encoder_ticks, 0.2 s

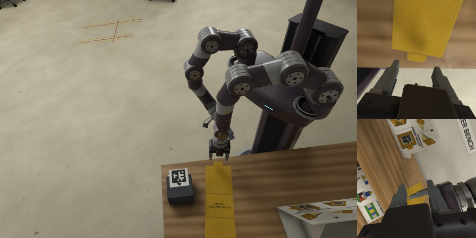R joints 28 76 64 67 -102 -78 -100, 234 -41 115, 22 97 -10, 29 4 96, 43. L joints -34 57 31 88 -2 3 87, 346 -4 64, 0 0 -100, 77 -64 0, 68. Torso joints 857. Base. Camera 793 435 1075, -32 -58 -75, -82 57 -9
2372,2908,2774,2810,891,1164,907,43,1661,2698,2406,3054,2020,2080,3037,68,857,0,0,2048

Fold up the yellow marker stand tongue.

2315,2913,2755,2798,880,1160,935,43,1661,2697,2406,3054,2020,2080,3037,68,857,0,0,2048
